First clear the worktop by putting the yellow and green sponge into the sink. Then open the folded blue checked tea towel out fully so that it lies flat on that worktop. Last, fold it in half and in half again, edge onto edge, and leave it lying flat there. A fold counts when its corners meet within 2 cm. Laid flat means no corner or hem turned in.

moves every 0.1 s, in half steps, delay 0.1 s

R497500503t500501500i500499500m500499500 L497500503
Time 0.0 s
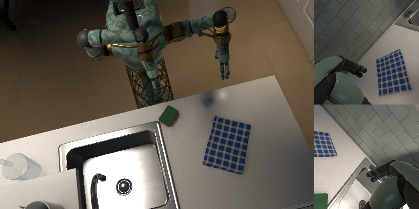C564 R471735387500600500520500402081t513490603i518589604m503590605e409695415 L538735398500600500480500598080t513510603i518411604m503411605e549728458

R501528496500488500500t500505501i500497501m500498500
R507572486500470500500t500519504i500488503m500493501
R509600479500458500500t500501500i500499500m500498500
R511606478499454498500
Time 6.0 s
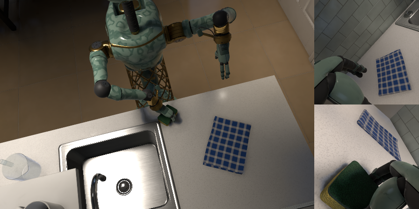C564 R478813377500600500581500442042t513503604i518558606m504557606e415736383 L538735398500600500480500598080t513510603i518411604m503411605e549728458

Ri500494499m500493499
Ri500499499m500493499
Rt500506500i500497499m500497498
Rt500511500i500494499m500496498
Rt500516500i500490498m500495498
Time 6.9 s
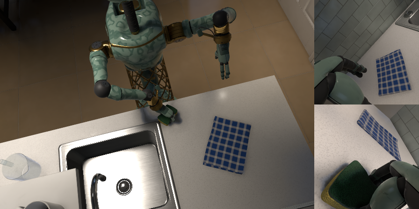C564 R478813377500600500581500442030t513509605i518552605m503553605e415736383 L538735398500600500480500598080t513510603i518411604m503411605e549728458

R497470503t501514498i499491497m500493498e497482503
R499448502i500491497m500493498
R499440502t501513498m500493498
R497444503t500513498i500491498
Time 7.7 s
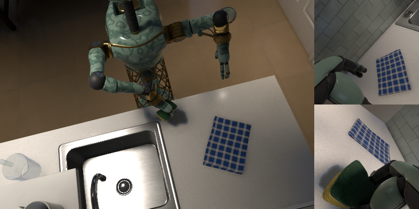C564 R479799377500600500581500442022t513514604i518548605m504548606e413725386 L538735398500600500480500598080t513510603i518411604m503411605e549728458

Ri499491497
Rt501513498i499491497
Rt500514498m500493497 L497498503
hold
R497502503i500491497
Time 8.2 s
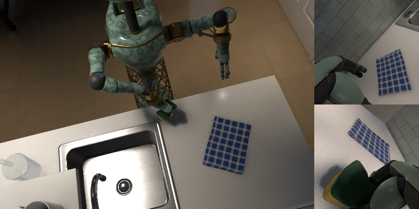C564 R479799377500600500581500442021t513514604i518547605m503547606e413725386 L538735398500600500480500598080t513510603i518411604m503411605e549728458

hold
hold
R491500496500504500500i499491497m500493497
R465498468500526500500t501513498i499494498m500496498
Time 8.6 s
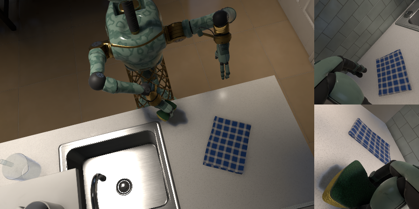C564 R478799377500600500581500442020t513514604i519547605m503547606e413725386 L538735398500600500480500598080t513510603i518411604m503411605e549728458

R435494436500552500500t500508500i499504500m500505500
R423494421499562498500t500503500i499514500m501514500
R423494419499562498500t500502500i500514499m501514499e466506497
R423494419500562500500i500511499m501511498e474508497
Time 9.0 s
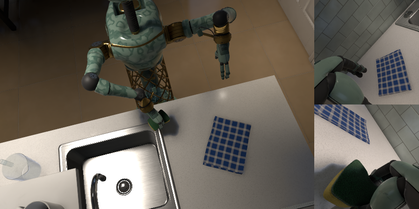C564 R465798363501600500554500416034t512512604i518559606m503558607e406724386 L537735398500600500480500598080t513510603i518411604m503411605e549728458

R423494419501564502500i500506499m500506498e483506498
R423494421499564502500t501505500
R423496421498564501500t501506500i500500499m500501499
R426502424498564501500t501510499i500495500m500497500
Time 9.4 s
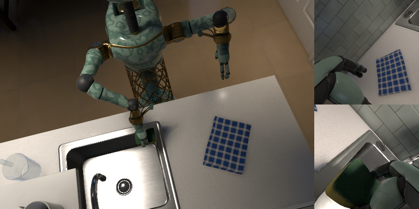C564 R449797345500600501509500400045t513511604i518569605m504569605e400725385 L538735398500600500480500598080t513510603i518411604m503411605e549728458

R428514430498560501500t501514498i500491500m500494500
R435546443500546500500t501515498i500489500m500493500
R443580457500532500500
R453602471498522501500m500495499
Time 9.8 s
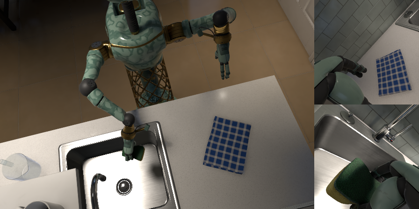C564 R434804330501600501470501405036t513517604i518565605m504566605e401731383 L538735398500600500480500598080t513510603i518411604m503411605e549728458

R465612485498516501500t500511498i500493499m500495499
R480612493498508501500t500510498
R491606498498502501500t500507499i500495500m500497500
R497602503t500504500i500497500
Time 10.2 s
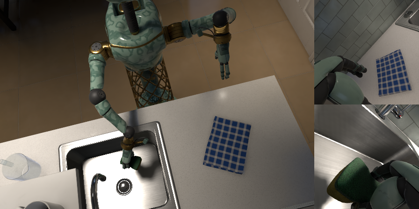C564 R428829326500600501460501408032t513519604i518563605m504564605e405749381 L538735398500600500480500598080t513510603i518411604m503411605e549728459

R497592505t500503500i500498500
R497556505t500503500m500498500
Rt500503500i500498500
R497500505
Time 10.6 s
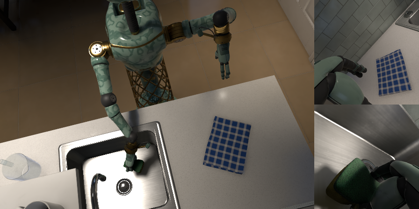C564 R428845326500600500460500408037t513516605i518565606m504565606e412767385 L538735398500600500480500598080t513510603i518411604m503411605e549728459

Rt500504499
Ri500498499
Rt500505499
Rt501508499i499496499
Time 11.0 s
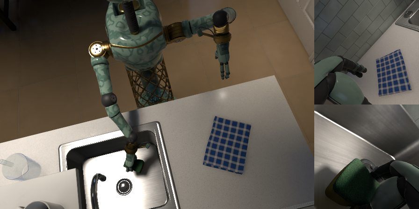C564 R428845326500600500460500408039t512514605i518566605m504565606e413767386 L538735398500600500480500598080t513510603i518411604m503411605e549728459

R498496507t501512499i499493500m500495499
R496494509t501517497i499490499m500494498
hold
Rt501511498i500493499m500496499
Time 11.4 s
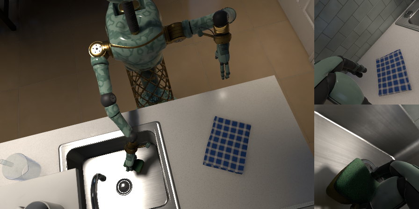C564 R428844326500600500460500408032t513518604i517563605m504564605e412766385 L538735398500600500480500598080t513510603i518411604m503411605e549728459

Rt500506499i500496500m500498500
Rt500503500i500498500
R497502505t500502500i500499500m500499500 L497504503
R497514505t500502500e503524503 L497516503e499516496
R498530507e502538501 L497532503e499532496
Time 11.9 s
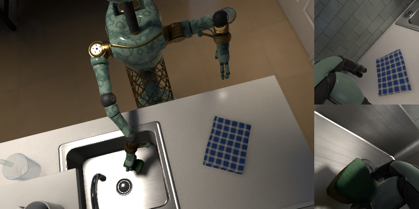C564 R428845326500600500460500408035t512517605i517564605m504564605e412767385 L538735398500600500480500598080t513510603i518411604m503411605e549729459

R497538505t500504500i500498500e505546503 L496540501e499538498
R497536505t501504500e505544503 L496538501e499536498
R497526505e502532499 L497528503e499530496
R497510505t501507499i500496500e501516498
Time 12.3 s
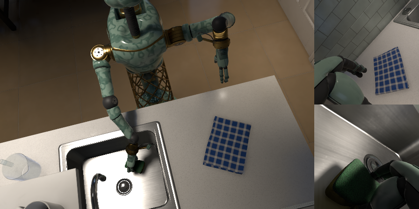C564 R428853326500600500460500408039t512514605i517566606m504565605e412775386 L537744398500600500480500598080t513510603i518411604m503411605e549736459

Rt500510498i500495499m500496499 L497500503
Rt500511498i500493499
Rt501513498i500492499m500495499
hold
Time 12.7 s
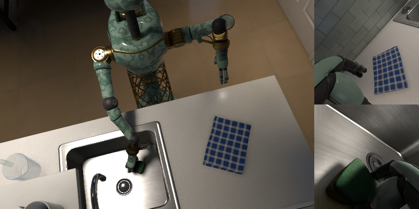C564 R428854326500600500460500408036t513516604i517565605m504565605e412776385 L537745398500600500480500598080t513510603i518411604m503411605e549738458

Rt501510498i500494499
Rt500500501i500502501m500503501
Rt500486501i500513501m500513500
Rt500478500i500519500m500518500
Rt500481499i500516499m500516499
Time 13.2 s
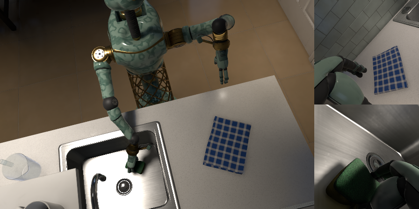C564 R428854326500600500460500408045t513512605i517569606m504569606e412776385 L538745398500600500480500598080t513510603i518411604m503411605e549738458

Rt500486498i500510498
Rt500495499i500503499m500503499
Rt499500500i500499500
Rt500502500m500499500
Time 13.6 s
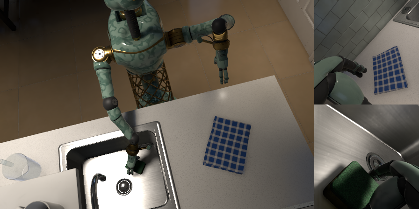C564 R428854326500600500460500408076t513495604i517584605m504584605e412776385 L538745398500600500480500598080t513510603i518411604m503411605e549738458

hold
Rt500501500
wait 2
R497496505 L497498503
R497486505e505494503 L497488503e499486498
R497470505e505478503 L497472503e499470498
R496460507e505468503 L497462503e499460498
R496460507e505468503 L497462503e499460496
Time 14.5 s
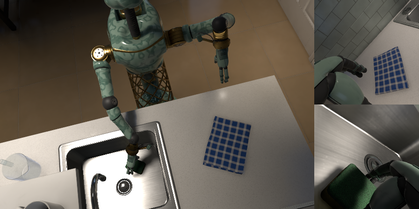C564 R428851326500600500460500408076t513495604i517584605m504584605e412773385 L538742398500600500480500598080t513510603i518411604m503411605e549735459

R497470505e505478503 L496470501e499470496
R497486505e505492503
hold
R497498505
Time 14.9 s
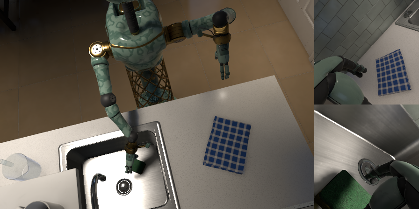C564 R428845326500600500460500408076t513495604i517584605m504584605e412767385 L537736398500600500480500598080t513510603i518411604m503411605e549729459

hold
hold
R497464505 L501528479t500496501i500504501m500504500
R495428505 L506558451500498500500m500505500
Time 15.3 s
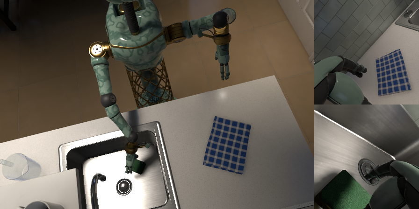C564 R428845326500600500460500408076t513495604i517584605m504584605e412767385 L538736398500600500480500598080t513510603i518411604m503411605e549729459

R496404507 L509568440t500496501i500506501m500505500
R496390509 L509568440499498498500t500495500i500505500m500505500
R495382512 L509568442498496499500t500494501i500503501m500501500
R498380515t500505500i500496500m500495500 L508568444t500481501i500510501m500506500
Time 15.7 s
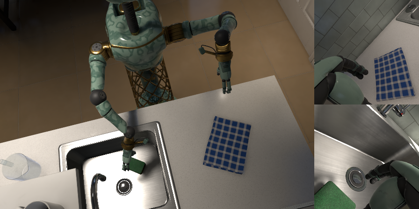C564 R428825327500600500460500408076t513495604i517583605m504584605e404748381 L540750385500600501478499598075t513505605i518418606m504416605e550731455

R509388525500494500500t500513500i500488500m500488500 L508568444t500495501i500503500m500502500
R519406534500482500500i500488500m500488500 L509568442498498501500t500483500i500511500m500507500
R530436542498464499500t500512500i500489500m500488500 L509568442t500508499i500495499m500499500
R539462546496448499500t500512500i500488500m500488500 L507570440499498498500
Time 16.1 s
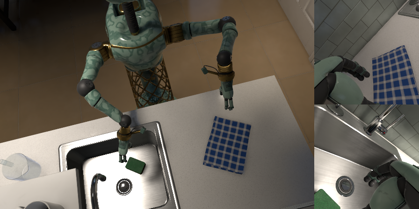C564 R430801331501600499466499406056t513505604i517573605m504574605e398730384 L542765372500600501477499597057t513493606i518425606m504421605e549732448

R547480552496440499500t500505500i500498500m500499500e476484511 L507570440499496498500
R550486555495438497500i500498500m500498500e479492508 L507568442m500499500
R553488558495438497500t500503500i500497500m500496500e485494506 L508568446
R553488558495440497500m500497500 L508566450498498499500
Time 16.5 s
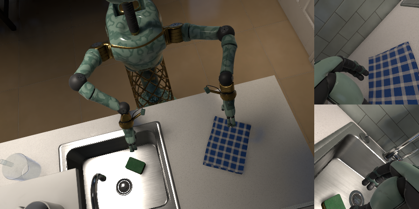C564 R440795342503600495509495401041t513513604i517566605m504567605e392724387 L545781358500600501475499597068t513501605i518420606m504419605e546733436

R555488558495440497500t500502500m500498500 L505562457
R555488558495438497500t500503500i500498500m500499500 L505556464e476540450
R553490558495438497500t500507499i500495499m500497499 L504556468
R553490558495438497500t500502500i500498500m500499500 L504558470
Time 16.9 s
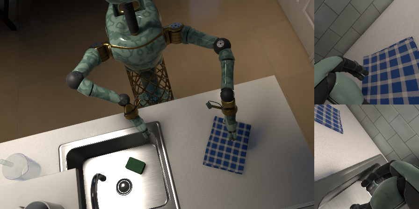C564 R453792354507600493553491416034t513516605i517562605m504563605e390722389 L547795348500600501474499597069t513501605i518420606m504419605e542739425

R553488558495438497500t500499500i500501500 L502556470
R549488553495444497500 L501550473
R530494534497466497500 L500530485
R507500513499488498500
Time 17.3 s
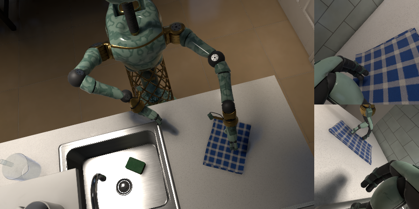C564 R465789366511599493584487448031t513518604i517561605m504562605e394719390 L548807340500600501474499597069t513501605i518420606m504419605e535748416

hold
L494496508
hold
hold
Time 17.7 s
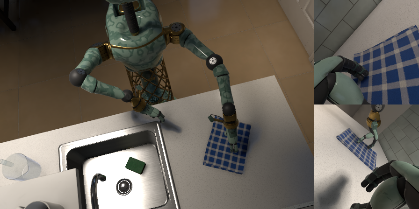C564 R466789367512599493587486453032t513517604i517562605m504562605e395719390 L549809340500600500474500597069t513501605i518420606m504419605e534750415

hold
R498504501
hold
R497502503
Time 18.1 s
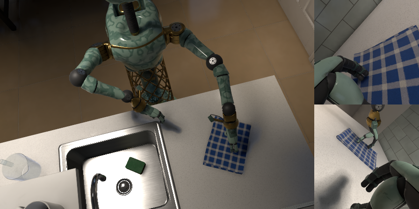C564 R467790367512599493587486453032t513517604i517562605m504562605e395719389 L549809340500600500474500597069t513501605i518420606m504419605e534750415

hold
hold
L493510514498500501500
L495522520
L496522516
